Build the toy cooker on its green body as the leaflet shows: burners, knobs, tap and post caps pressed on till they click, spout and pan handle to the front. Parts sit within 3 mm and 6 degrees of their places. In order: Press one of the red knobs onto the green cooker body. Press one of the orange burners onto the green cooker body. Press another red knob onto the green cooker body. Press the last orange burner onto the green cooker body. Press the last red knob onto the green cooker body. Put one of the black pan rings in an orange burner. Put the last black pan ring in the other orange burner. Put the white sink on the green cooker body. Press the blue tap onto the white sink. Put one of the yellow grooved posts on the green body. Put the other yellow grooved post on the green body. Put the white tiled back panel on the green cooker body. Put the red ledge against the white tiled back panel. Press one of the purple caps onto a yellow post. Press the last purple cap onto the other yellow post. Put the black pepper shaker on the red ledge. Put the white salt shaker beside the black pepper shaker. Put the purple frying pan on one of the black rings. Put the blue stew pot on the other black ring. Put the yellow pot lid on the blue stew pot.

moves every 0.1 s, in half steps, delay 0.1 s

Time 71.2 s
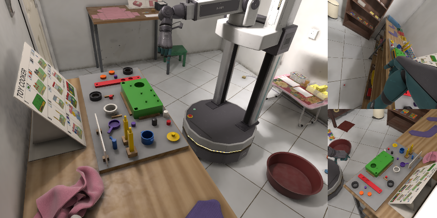C538 R507634534499600500505500400065t515490622i516603619m506537587r491532578l482532570e525582571

R498538500e500538500
R498544500e498542500
R498552500e500550500
R498554500e500552500
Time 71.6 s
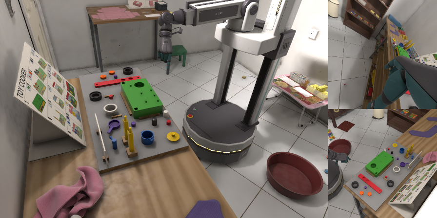C538 R507642534499600500505500400065t515490622i516603619m506537587r491532578l482532570e525590571

R498548500e500548500
R498546500e500546500
R500546500e500546500
R500548500e500548500
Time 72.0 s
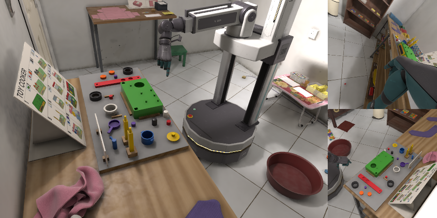C538 R507653534499600500505500400065t515490622i516603619m506537587r491532578l482532570e525600571

R498548500e502548500
R498546500e498544498
R498542500e500542500
R498542500e500542500
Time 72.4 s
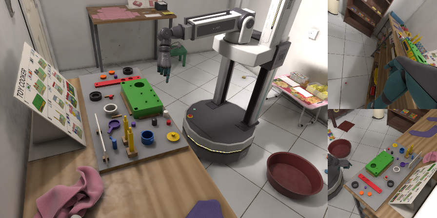C538 R507663534499600500505500400065t515490622i516603619m506537587r491532578l482532570e525610571

R498542500e500542500
R500540500e500540500
R500544500e500544500
R498546500e500546500
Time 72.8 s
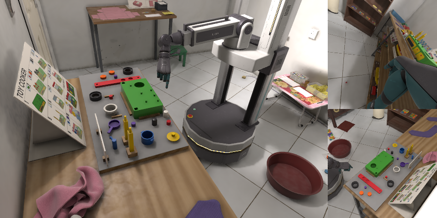C538 R507672534499600500505500400065t515490622i516603619m506537587r491532578l482532570e525619571

R498546500e498544498
R498542500e500542500
R498544500e500544500
R498544500e500544500
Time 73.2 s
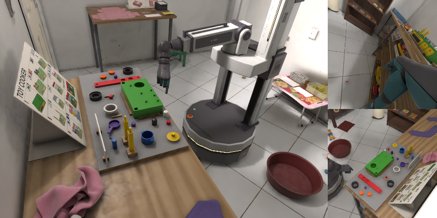C538 R507681534499600500505500400065t515490622i516603619m506537587r491532578l482532570e525629571

R500542500e500542500
R500544500e500544500
R498548498e500548500
R498544498e500544500
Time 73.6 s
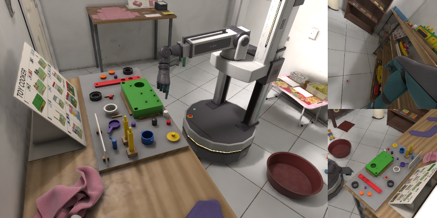C538 R507690534499600500505500400065t515490622i516603619m506537587r491532578l482532570e525638571

R498540500e500540500
R500542500e500542500
R500544500e500544500
R500548500e500546500
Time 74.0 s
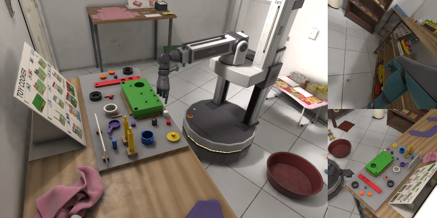C538 R507699534499600500505500400065t515490622i516603619m506537587r491532578l482532570e525647571

R498540500e500540500
R498538500e500538500
R498540500e500540500
R498540500e500540500
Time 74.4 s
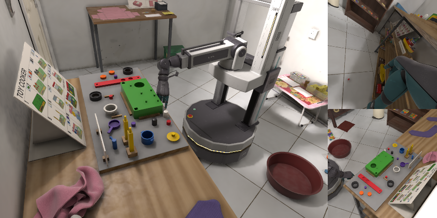C538 R507708534499600500505500400065t515490622i516603619m506537587r491532578l482532570e525656571

R498540500e500540500
R500540500e500540500
R500544500e502544500
R500542500e500542500
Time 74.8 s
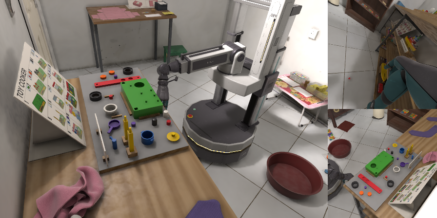C538 R507717534499600500505500400065t515490622i516603619m506537587r491532578l482532570e525664571

R498542500e500542500
R498542500e500542500
R498538500e500538500
R500532500e500532500
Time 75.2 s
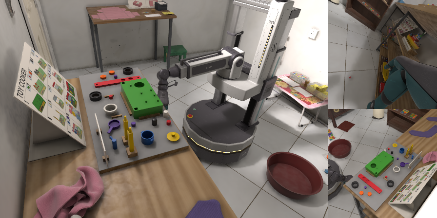C538 R507726534499600500505500400065t515490622i516603619m506537587r491532578l482532570e525673571

R500524500e500526500
R500516500
R498510500
hold
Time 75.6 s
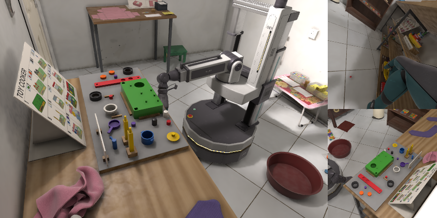C538 R507731534499600500505500400065t515490622i516603619m506537587r491532578l482532570e525679571

hold
hold
R500502500
R500508500e500508500
R498516500e500518500
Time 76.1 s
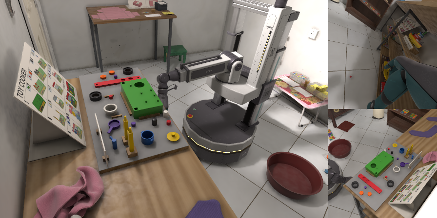C538 R507732534499600500505500400065t515490622i516603619m506537587r491532578l482532570e525679571

R498526500e500526500
R498534500e502534500
R500542500e500542500
R500552500e500550500
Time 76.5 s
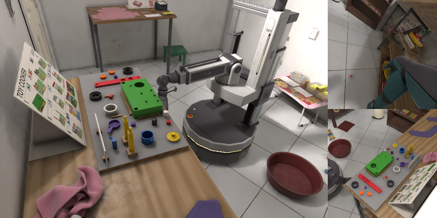C538 R507737534499600500505500400065t515490622i516603619m506537587r491532578l482532570e525684571

R500552500e500550500
R498550500e500548500
R500542500e500540500
R500532500e500532500
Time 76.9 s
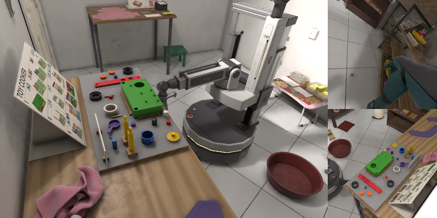C538 R507747534499600500505500400065t515490622i516603619m506537587r491532578l482532570e525695571

R500536500e500536500
R498538500e500540500
R498546500e500546500
R500544500e500544500
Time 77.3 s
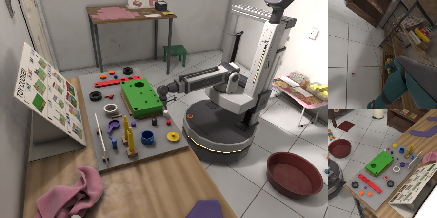C538 R507755534499600500505500400065t515490622i516603619m506537587r491532578l482532570e525703571

R500544500e500544500
R500548500e500548500
R498550500e500550500
R498548500e500548500
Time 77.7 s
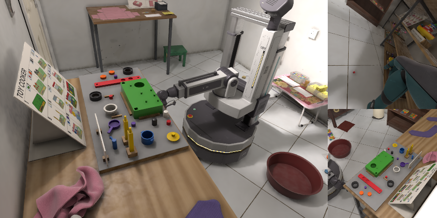C538 R507765534499600500505500400065t515490622i516603619m506537587r491532578l482532570e525712571

R500546500e500546500
R500546500e500546500
R500548500e500546500
R498540500e500540500
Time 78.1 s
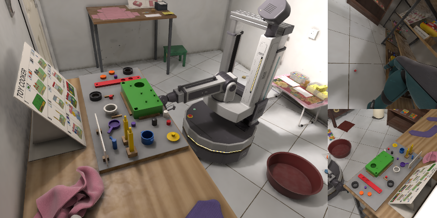C538 R507775534499600500505500400065t515490622i516603619m506537587r491532578l482532570e525722571

R498540500e500540500
R500540500e500540500
R500544500e502544500
R500540500e500542500
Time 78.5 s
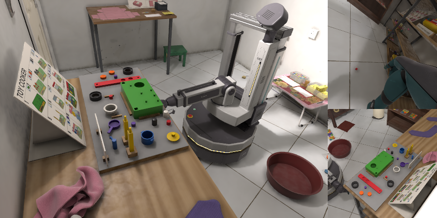C538 R507784534499600500505500400065t515490622i516603619m506537587r491532578l482532570e525731571

R500542500e500542500
R500542500e500542500
R498538500e498538498
R498528500e500530500
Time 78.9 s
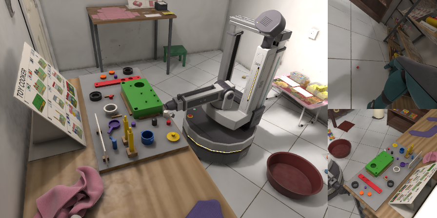C538 R507792534499600500505500400065t515490622i516603619m506537587r491532578l482532570e525740571

R500518500
hold
hold
hold
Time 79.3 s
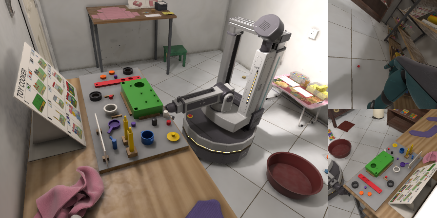C538 R507796534499600500505500400065t515490622i516603619m506537587r491532578l482532570e525744571

hold
R512522484t500503500i500497501
R526546468t500507500i500494502
R538566454t500510500i500492503
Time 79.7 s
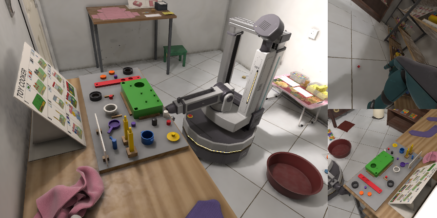C538 R509799532499600500505500400063t515492622i516602619m506537587r491532578l482532570e526745570

R547576448500502500500t500510500i500491503
R551582445t500511500i499490502
R551584443t500511500i499490502
R551584443t500510500i500489501
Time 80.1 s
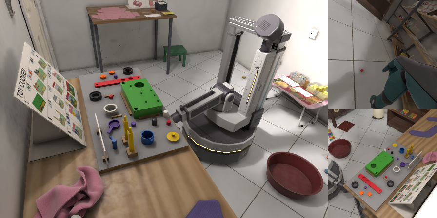C538 R519816521499600501504501400044t515505622i515590622m506537587r491532578l482532570e534758562

R551584443t500507500i500489501
R551582443498502500500t500506500i500489500
R551582443t500505500i500496500
R549582444t500505500i500495500
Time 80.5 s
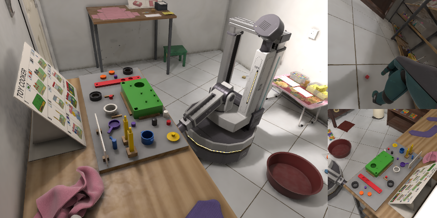C538 R531835507499600501504501400026t515515622i515576623m506537587r491532578l482532570e544776550

R549582444t500506500i500496500
R540570452498502498500t500498500
R530552464t501505499i501490499m500499498r500499498l501500499
R518528480t500499500i499500500m500499500r500499500l500500501
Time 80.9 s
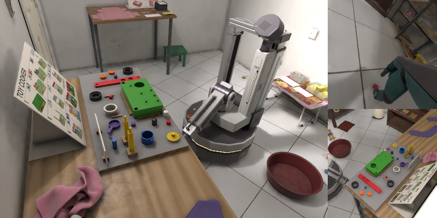C538 R539849498500600500503500400021t515518622i515572623m506537587r491532578l482532570e550786543

Rt500503500l500500501
Rt499503500i499504500m500500501
hold
Rt500502500r500500499
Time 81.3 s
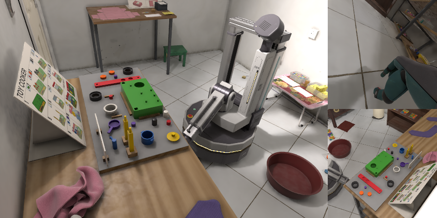C538 R541851497500600500503500400017t515522622i515571623m506536587r491531579l482532571e551789541

hold
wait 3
R494516510
R486530520
R482536524
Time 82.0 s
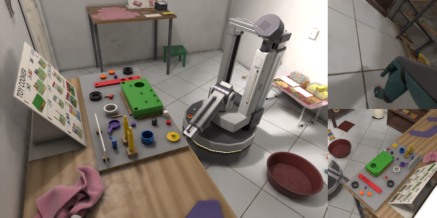C538 R540853498500600500503500400016t515523622i515571623m506536587r491531578l482532571e551790541

R484532522
R490520514
hold
hold
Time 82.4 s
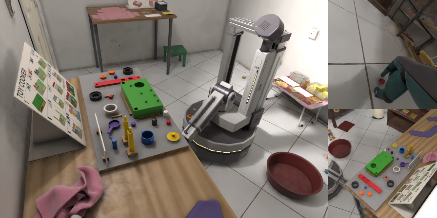C538 R537859502500600500503500400016t515523622i515571623m506536587r491531578l482532571e548796545

R500500500
R498500500500500498500
R492502498500502480500
R484502496500504462500
R478504494501506450500
R478504494499506446500
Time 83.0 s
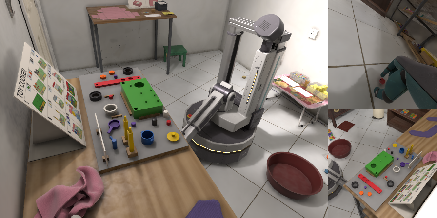C538 R536859501513599500501500400016t515523622i515571623m506536587r491531578l482532571e541797544

R478506496499506446500
R478506496499506446500
R480508496499504448500
R482506496496504454500
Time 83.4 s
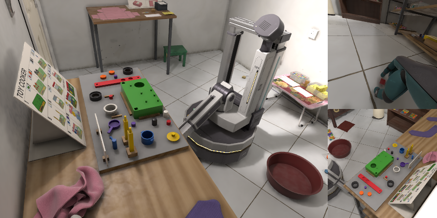C538 R533859500554584498496500400016t515523622i515571623m506536587r491531578l482532571e519808541

R488504498498504472500
R496502500500502488500
R500500500
hold
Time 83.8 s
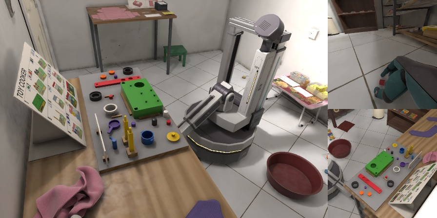C538 R531860499568573497495500400016t515523622i515571623m506536587r491531578l482532571e514813541

R500502498
R500508488
R498516480500498500500
R498524482
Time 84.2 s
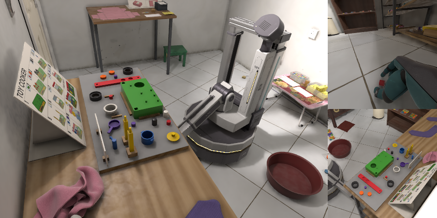C538 R531861498568573497495500400016t515523622i515571623m506536587r491531578l482532571e514813540

R500526488
R500518494
hold
hold
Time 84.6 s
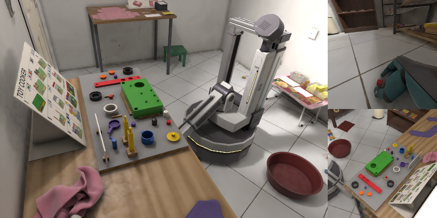C538 R531865496568573497496500400016t515523622i515571623m506536587r491531578l482532571e513818537

hold
R500502502
R500508502498500500500
R500510500
R500510500
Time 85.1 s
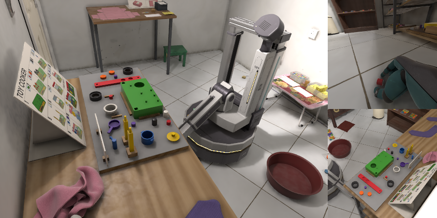C538 R531866496568573497496500400016t515523622i515571623m506536587r491531578l482532571e513818538

R500510500
R500500500
R502498500t498500500
R502498500
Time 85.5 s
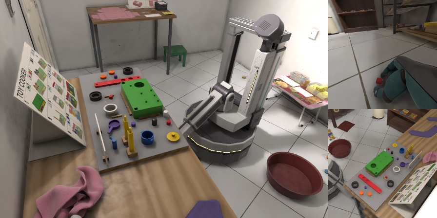C538 R531867496568573497496500400016t516523622i515571623m506536587r491531578l482532571e512819538

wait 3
Rt500502500i500499500
Rt500505500i500497500
R498498500i500496500
Rt499505500i500496500
Rt500504500i501495500
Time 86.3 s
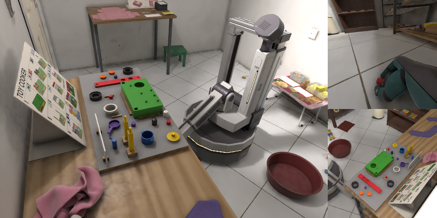C538 R531867496568573497496500400010t515527622i515569623m506536587r491531578l482532571e513819538

Rt500504500i501495499
Rt500504500i501495499
Rt500504500i500499500
Rt500500499i499505501
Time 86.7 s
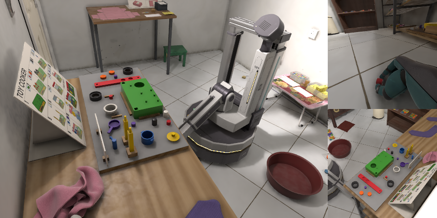C538 R531866496568573497496500400003t515532622i516563622m506536587r491531578l482532571e512819538

Rt501505498i499500500m500500499r500500498l501500499
Rt501512496i501491498m500498496r500499496l501499497
Rt501516495i502485497m500498496r500499496l502499496
Rm500498496r500499496l502499496
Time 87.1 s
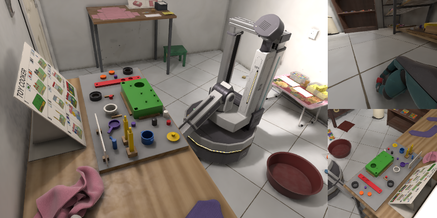C538 R531866496568573497496500400000t516535621i515564622m506536586r491531577l482532569e512819538

Rt501512496m500498496r500499496l502500496
R500496500t501514495m501498496r500499496l501499496
R500474502m501499496r500499496l501499496
R500446502500500502500m500499496r500499496l501499496
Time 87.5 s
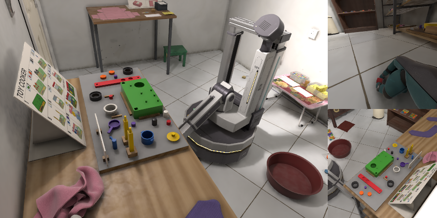C538 R531866496568573497496500400000t515536621i516562622m506533580r492530573l483531563e512819538

R496418506502500504500t502515494m500499496r500499496
R492400510502500508500m500499496r500499496
R488392518500502516500m500499496r500499496l500501499
R484392524502502520500
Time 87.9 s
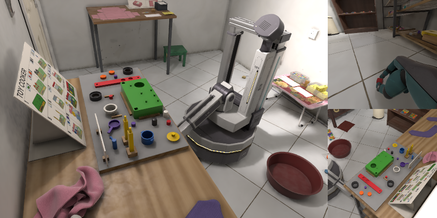C538 R530850497565576497495500400000t515536621i516562622m507532575r492528568l484530559e514803539

R480394530502502524500m500500497r500500497l500501499
R478398532502500528500
R478398534502500530500
R476400534504502528500t503515494m500501498r500501497
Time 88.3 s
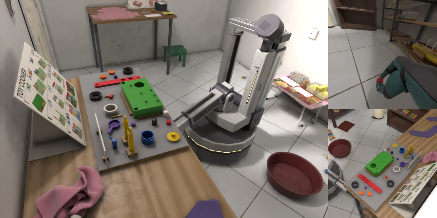C538 R525826504548588497494500400000t515536621i516562622m507531571r492528566l483531557e519773547

R476400534504502528500
R476400534502502530500
R478400534502502530500
R478400534504502530500
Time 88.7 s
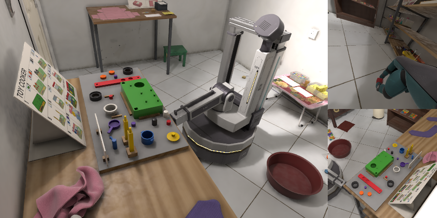C538 R519807510530595497492500400000t516536621i516562622m507532570r492529565l483531557e524756553

R476400534504502530500
R476404532504500528500
R480420528504500524500
R486440520502502518500
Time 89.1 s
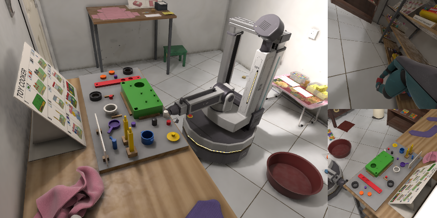C538 R514786517508600499491500400000t516536621i516562622m507532570r492529564l483531557e529737559

R492466512502502510500
hold
hold
R498502498
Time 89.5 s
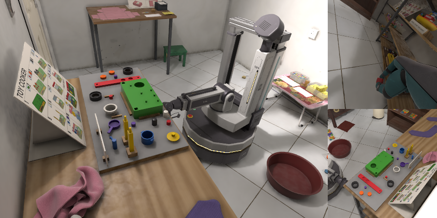C538 R511778520500600500490500400000t516536621i516562622m507532570r492529564l483531557e532729561

hold
hold
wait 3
R498500498
R498494498
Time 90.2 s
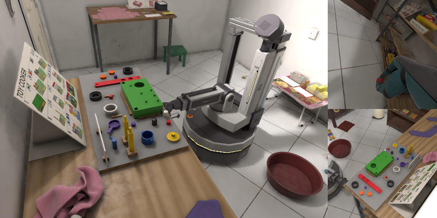C538 R511778520500600500490500400000t516536621i516562622m507532570r492529564l483531557e532729561

R500488500e500488500
R500480500e500480502
R500474500e500474502
R500468500e500468500
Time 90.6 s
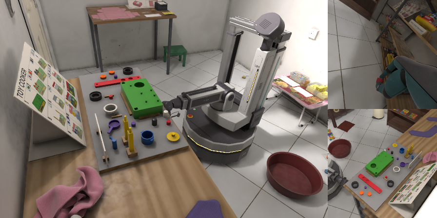C538 R511775520500600500490500400000t516536621i516562622m507532570r492529564l483531557e532727561

R500462500e500462500
R498456500e500456500
R498454500e498454500
R498452500e500452500
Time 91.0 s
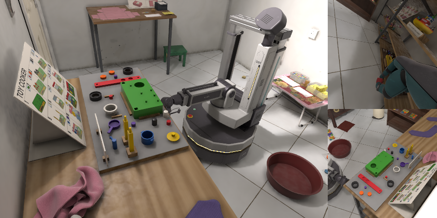C538 R511766520500600500490500400000t516536621i516562622m507532570r492529564l483531557e532719561

R500456500e500456502
R500460500e500460502
R500460500e500460502
R500458500e500458502
